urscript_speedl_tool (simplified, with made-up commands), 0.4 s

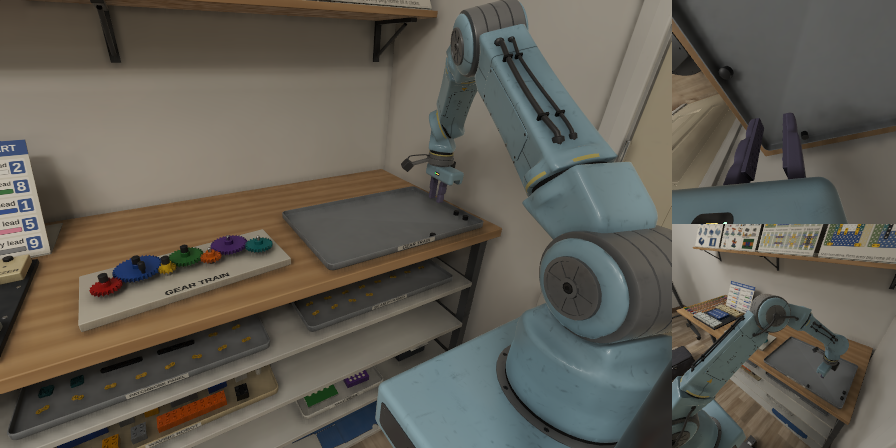R 278 359 897, -3 100 -1, -38 -1 93, 24. Camera 455, 1 45 89, 100 -1 0

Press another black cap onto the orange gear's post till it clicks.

speedl(in_tool([-0.228, -0.007, 0.028, 0.00, -0.07, -0.18]), a=5)
rq_move(171)
